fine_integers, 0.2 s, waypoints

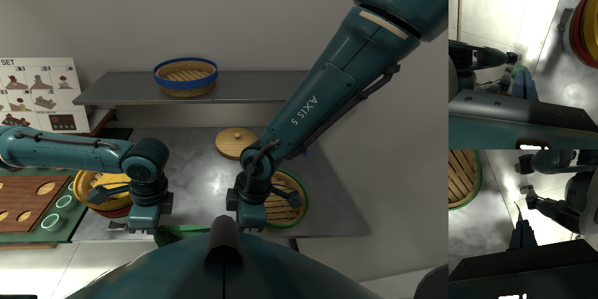R 255 -37 195, -20 14 -97, -98 -2 20, 2. L 253 173 197, -20 20 -96, 98 8 -19, 3. Base. Head 0 46. Camera 110 0 612, 70 0 -72, 0 -100 0
25504,-3704,19544,21817,-21652,-3773,180,25257,17292,19655,-19541,-20818,-134,280,0,0,0,-10,8000

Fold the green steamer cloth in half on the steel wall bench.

28504,-3707,19544,22219,-21956,-3146,0,28257,17289,19655,-19774,-21198,-740,415,12,1,0,15,7985
